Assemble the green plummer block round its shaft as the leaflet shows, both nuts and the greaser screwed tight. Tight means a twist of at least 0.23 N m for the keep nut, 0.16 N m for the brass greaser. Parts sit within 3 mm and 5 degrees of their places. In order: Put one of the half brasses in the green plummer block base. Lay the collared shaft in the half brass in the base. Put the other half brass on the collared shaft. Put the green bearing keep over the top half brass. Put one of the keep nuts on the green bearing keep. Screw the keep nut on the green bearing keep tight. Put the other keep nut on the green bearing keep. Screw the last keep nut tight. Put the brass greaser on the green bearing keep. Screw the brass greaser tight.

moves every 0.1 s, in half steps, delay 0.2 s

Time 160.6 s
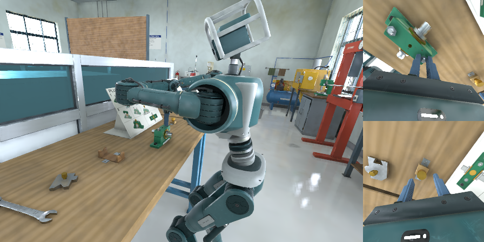C518 R488587549500600500405500470049e561517562 L482581479500600500486500599016e448528412

L501500498498534499500
hold
hold
hold
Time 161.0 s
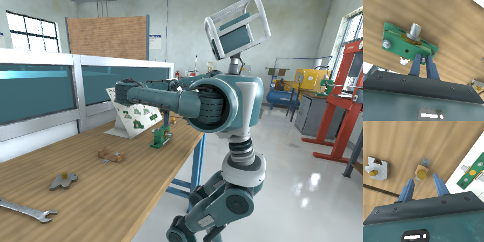C518 R488587549500600500405500470049e561517562 L482581479500600500516500599016e448528412

L501500498500504500514
hold
L500500500
hold
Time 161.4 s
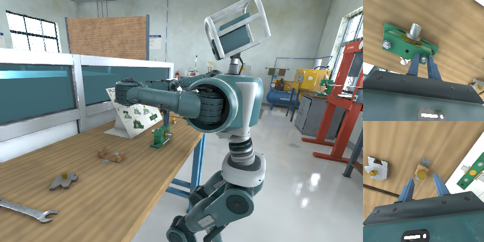C518 R488587549500600500405500470049e561517562 L482581479500600500517500599026e448528412

hold
hold
R504512499 L500478500
R508524501 L494454498
R508532501 L471444485
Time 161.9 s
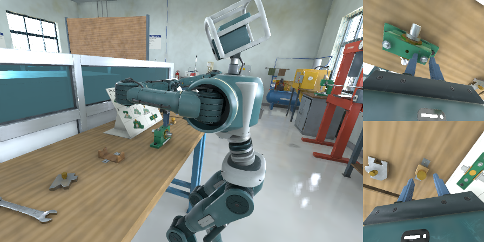C518 R488587549500600500405500470049e561517562 L482581479500600500518500598030e448528412

R504532501 L443448467
R500526500 L422468454
R500516500 L411488449
R498508499 L406496445498500499500e486502426
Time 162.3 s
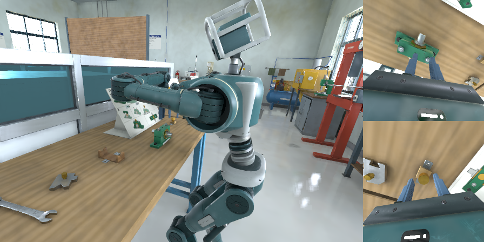C518 R490594549500600500405500470049e561519562 L474570474500600500518500598030e447524406

L406496445e491498430
L406496447e495498437
R502500501 L406498447e497504442
L406498445e500500448
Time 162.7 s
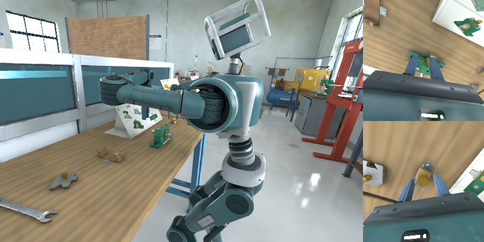C518 R489596549500600500405500470049e561520562 L453569462500600500518500598030e443524390

L408498446
L410496446
L411496449
L422496454500498500500
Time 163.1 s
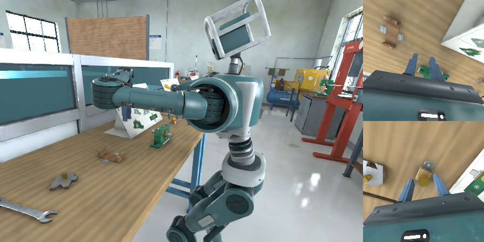C518 R490596549500600500405500470049e561520562 L433568450500600500518500598030e443524378

L436498463
L455500475
L473500485
L486498491
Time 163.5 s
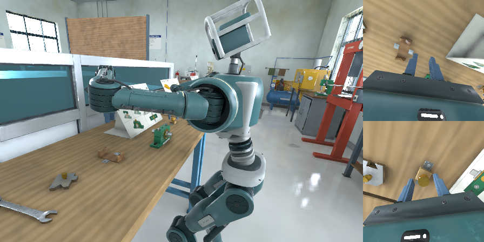C518 R490595549500600500405500470049e561520562 L417567441500600500517500599030e444525373

hold
hold
hold
hold
R500500500500500500460
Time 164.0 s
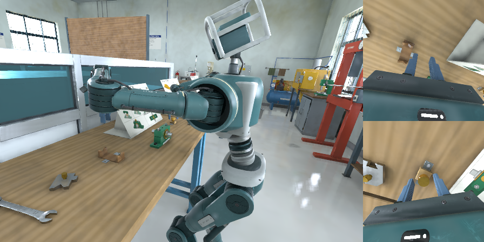C518 R490595549500600500405500470049e561520562 L414567440500600500517500599030e444525372

R500500500500500500460
R500500500500500500460
R500500500500500500464
hold
hold
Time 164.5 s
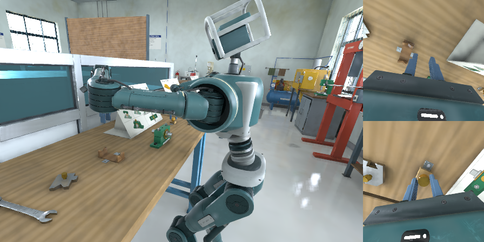C518 R490595549500600500405500470028e561520562 L414567440500600500517500599030e444525372

R500496500
R500476500
R500448500
R499418497500498500500 L500500500
R499400489500492500500e508464494
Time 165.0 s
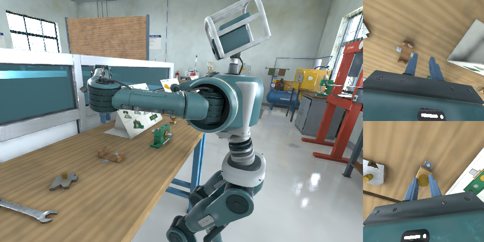C518 R490594549500600500405500470027e561519562 L414567440500600500517500599030e444525372

R495404463500476500500e497460491
R490422434500458500500e478466489
R485454409501444498500e464474488
R483482394501434498500e449476484
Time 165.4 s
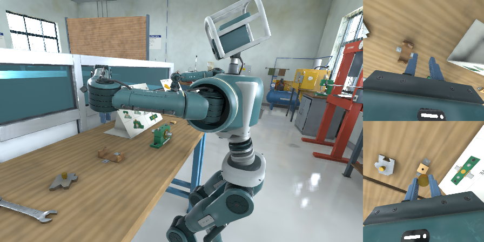C518 R489574545500600500407499462027e563512561 L414567440500600500517500599030e444525372

R483498388500428500500
R483498388499428502500
R485500388500430500500
R483500388500430500500e427486466
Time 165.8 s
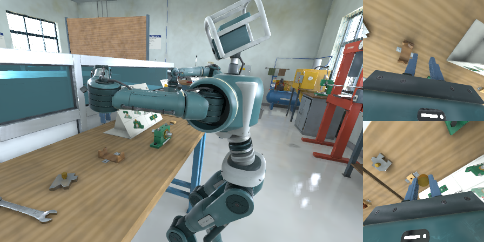C518 R486568523500600500436501423027e552507558 L414567440500600500517500599030e444525372

R483500388498428499500e425486459
R483500388498428499500e423490452
R483500390500430500500e423494446
R484500392500432500500e425498440
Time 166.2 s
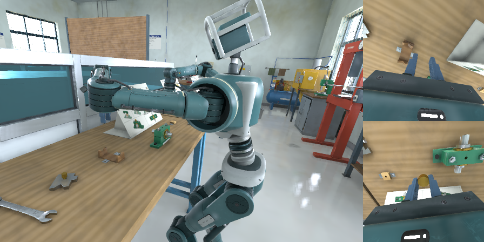C518 R482568499500600500485500401027e537504550 L414567440500600500517500599030e444525372

R487502403500438500500e434502443
R489506423499450502500e450504453 L500500500
R492512451497468501500
R495514475498484499500
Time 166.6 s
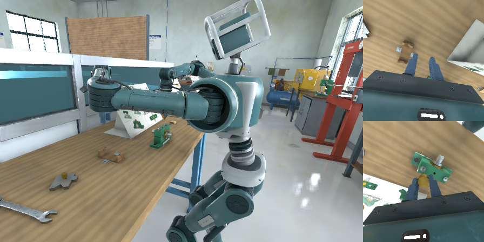C518 R479568475501600501535500407027e520504537 L414567440500600500517500599030e444525372

R497510491
R499506497
hold
R500500500
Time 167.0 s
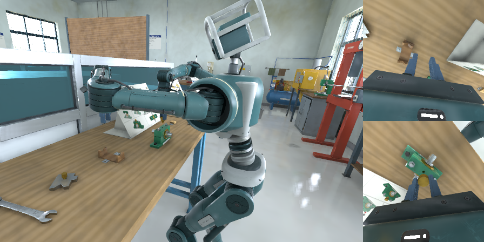C518 R478570468501600500550500413027e515505533 L414567440500600500517500599030e444525372

hold
R500500500500498500500
hold
hold
hold
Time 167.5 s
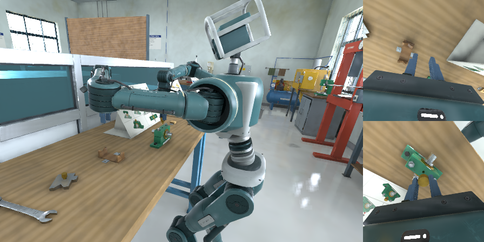C518 R478571468500600500550499414027e515506533 L414567440500600500517500599030e444525372

R500512500
R500524500
R500526500
R500522500
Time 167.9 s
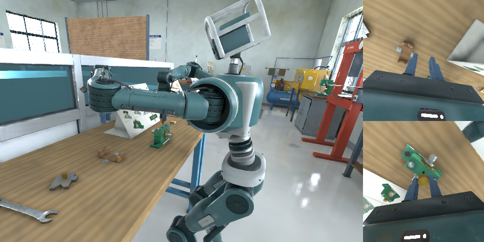C518 R478573468500600500551499414027e515506533 L414567440500600500517500599030e444525372

R500518500
R500514500
hold
R500504500
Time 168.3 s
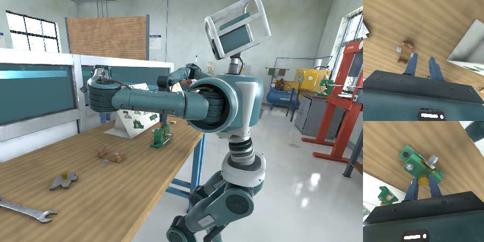C518 R478577468500600500551499414027e514509533 L414567440500600500517500599030e444525372

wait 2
R500504500500532500500
R500504500500568500500e500488494
R500504500500594500500
R500504500500610500500e502478492
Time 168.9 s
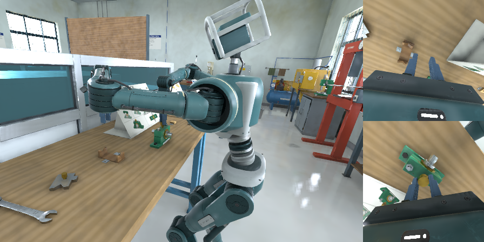C518 R478577468501600500543499410027e514509533 L414567440500600500517500599030e444525372

R500504500500618500500
R500504500500620500500
R500504500500618500500e504474489
R500502500498618499500
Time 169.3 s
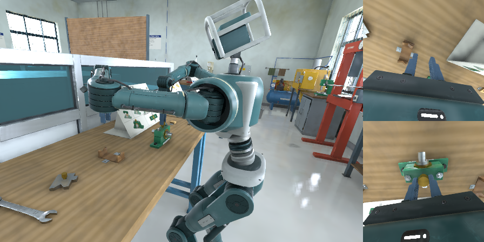C518 R478577468500600500467500406027e514504531 L414567440500600500517500599030e444525372

R500502500498620499500
R500502500500620500500e506472487
R500502500499618502500
R500502500497618501500e507468483
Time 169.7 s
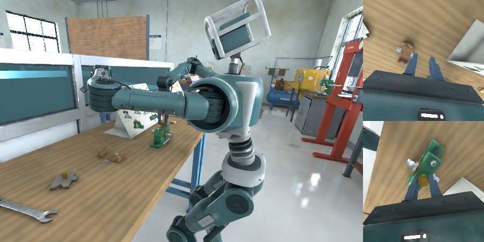C518 R478578468500600500406500467027e515499529 L414567440500600500517500599030e444525372

R502502501497618501500
R502502501500618500500
R502502501500616500500e508468475
R502502501500618500500
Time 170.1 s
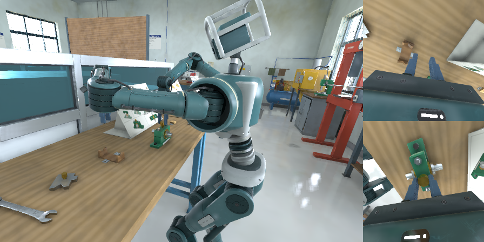C518 R478578468500600500415500553027e517492525 L414567440500600500517500599030e444525372

R503502499498618499500
R503502499498616499500e509464465
R503502499498616499500
R503502499498618499500
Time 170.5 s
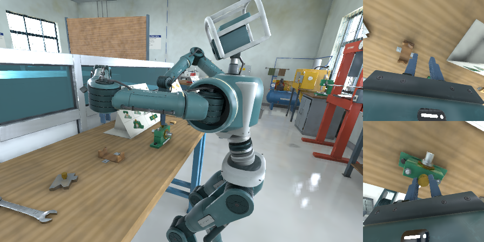C518 R478578468500600500488500599027e518486520 L414567440500600500517500599030e444525372

R503500499498618499500
R503500497498618499500
R503500497498618499500
R503500497498614499500
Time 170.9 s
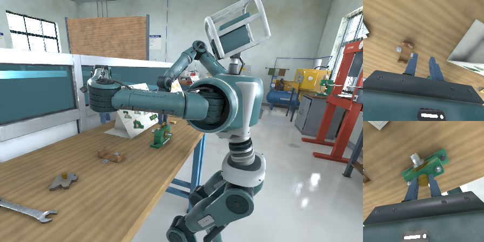C518 R478578468500600501569500572027e521478511 L414567440500600500517500599030e444525372

R503500497497592501500
R503500497497566501500
R501500496498536499500
hold
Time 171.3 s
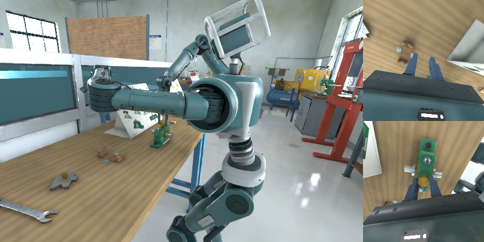C518 R478578468500600500600500499027e523472501 L414567440500600500517500599030e444525372

hold
R501500496500498500510
hold
R501500498
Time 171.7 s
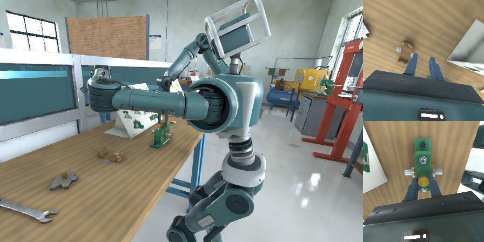C518 R478578468500600500598500483027e524471499 L414567440500600500517500599030e444525372

hold
R500500500500494500500
R500500500500468500500
R500500500500438500500
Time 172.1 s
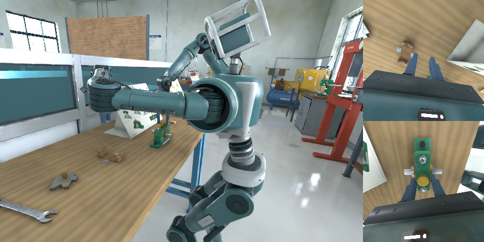C518 R478578468500600500599500483037e524471499 L414567440500600500517500599030e444525372

R500500500500412500500
R500500500500394500500
R500500500500388500500
R500500500500388500500e489528543
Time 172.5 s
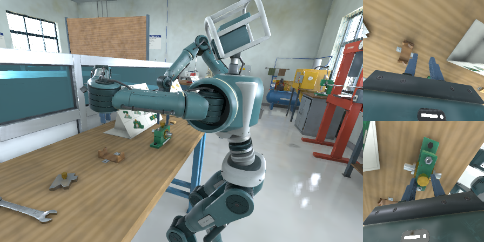C518 R478578468500600500597500525037e522474504 L414567440500600500517500599030e444525372

R500500500500386500500
R500500500502386501500
R499500502501386503500
R500500500500386500500
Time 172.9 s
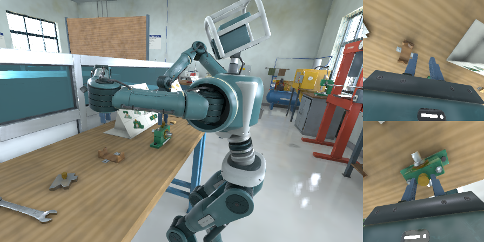C518 R478578468501600500554500584037e520481515 L414567440500600500517500599030e444525372

R500500500500386500500e493532529
R500500500500386500500
R500500500502386501500
R499502502502386501500
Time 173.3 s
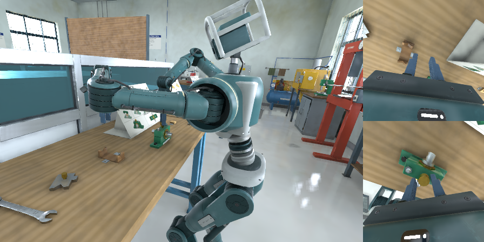C518 R478578468500600500460500592037e518488522 L414567440500600500517500599030e444525372

R500502500500386500500e495528517
R500500500500386500500
R500500500502386501500
R500500500502386501500
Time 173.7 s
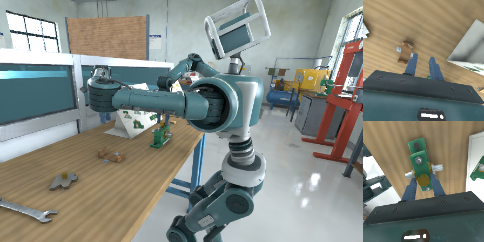C518 R478578468500600500404500529037e516495527 L414567440500600500517500599030e444525372

R500500500500388500500e495522509
R500500500501386498500
R500500500502386501500
R500502500502386501500
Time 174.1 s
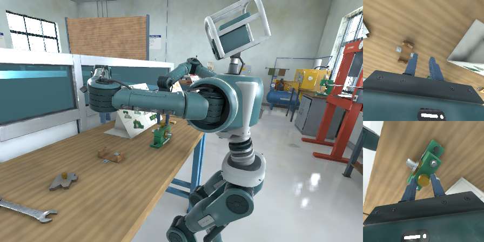C518 R478578468500600500416500446037e515501530 L414567440500600500517500599030e444525372

R500500500500386500500e498520508
R500500500500390500500
R500500500502410501500
R500500500502436501463
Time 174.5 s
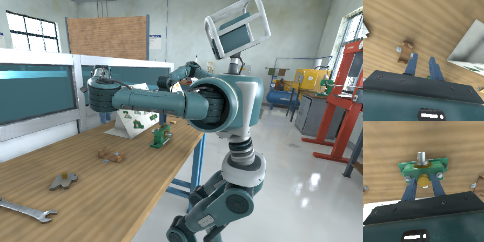C518 R478578468500600500486500401037e514506532 L414567440500600500517500599030e444525372

R500500500500466500500
R500500500500488500500
R500500500
R500500500500506500500
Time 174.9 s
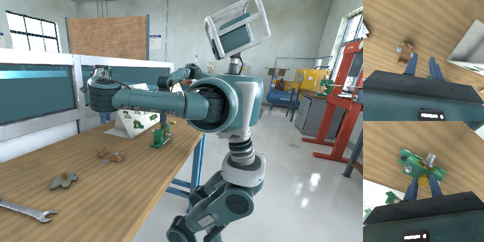C518 R478578468500600500536500407028e514509533 L414567440500600500517500599030e444525372

R500500500500532500500
R500500500500562500500e502484494
R500500500498590499500
R500500500498608499500
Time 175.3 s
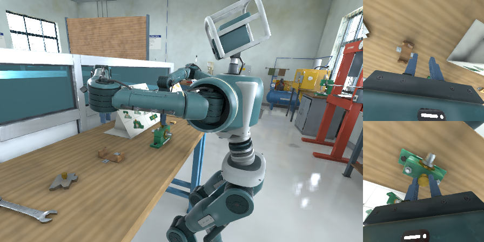C518 R478578468500600500527500404026e514509533 L414567440500600500517500599030e444525372

R500500500498614499500e503476490
R500500500498616499500
R500500500498616499500
R500500500498614499500e505476491
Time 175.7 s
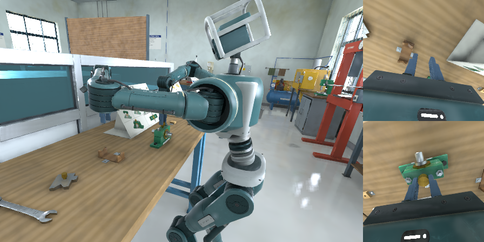C518 R478578468500600500453500412026e514504531 L414567440500600500517500599030e444525372

R500500500497614501500
R500500500497616501500
R500500500497616501500e507470483
R502500501499614502500
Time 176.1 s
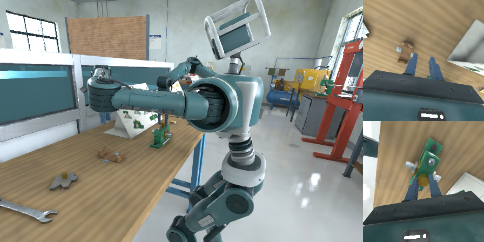C518 R478578468501600500402501479026e515499529 L414567440500600500517500599030e444525372

R502500501500614500500
R502500501500614500500
R503500499500614500500e507464473
R503500499500616500500
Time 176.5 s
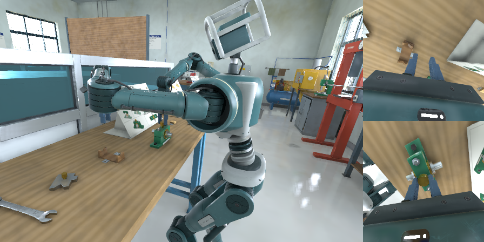C518 R478578468501600500421501562026e517493525 L414567440500600500517500599030e444525372

R503502499500616500500
R503502499500614500500
R503502499498614499500e510464463
R503502499498616499500
